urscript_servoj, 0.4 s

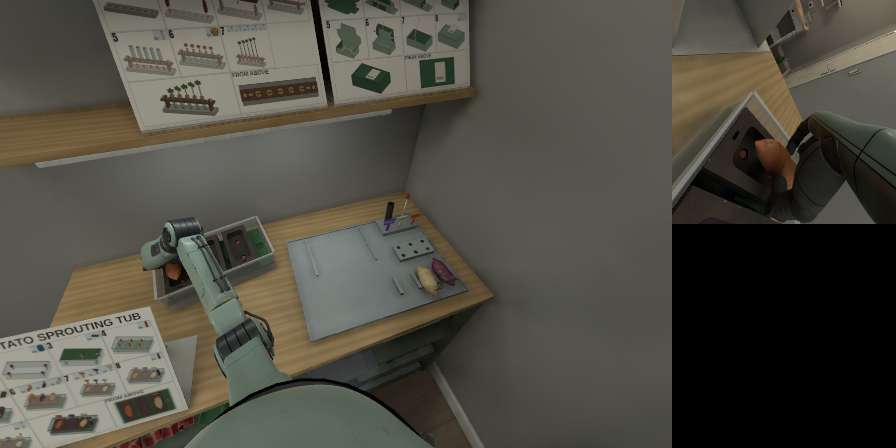R joints -22 38 71 26 -71 -80, 743 358 100, 50 0 -87, -3 100 -2, 23, tips 23 27 129, 24 85 131, 8 54 76, -13 51 68. Torso joints 676. Base. Camera 108 -21 798, 68 -19 -71, -27 -96 0
servoj([-0.3916, 0.6674, 1.2371, 0.4509, -1.2475, -1.3940])
rq_move(203)
set_thumb([0.023, 0.027, 0.129])
set_index([0.024, 0.085, 0.131])
set_middle([0.008, 0.054, 0.076])
set_ring([-0.013, 0.051, 0.068])
set_torso([0.676])
set_base([0.000, 0.000, 0.0000])

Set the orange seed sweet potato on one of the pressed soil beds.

servoj([-0.3925, 0.6583, 1.2230, 0.4542, -1.2260, -1.4042])
rq_move(237)
set_thumb([0.025, 0.042, 0.124])
set_index([0.025, 0.071, 0.126])
